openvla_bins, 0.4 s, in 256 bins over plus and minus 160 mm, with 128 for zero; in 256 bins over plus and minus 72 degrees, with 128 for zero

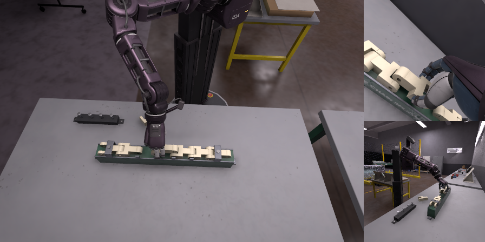R -70 92 677, -1 51 86, -2 86 -51, 36, tips 13 13 105, 20 62 105, 5 62 105, -8 36 47, -18 35 43. Base. Camera 739, 3 -52 -86

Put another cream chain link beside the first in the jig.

128 130 130 128 128 128 69 128 128 128 128 128 128 128 128 128 128 128 128 128 128 128 128 128 128
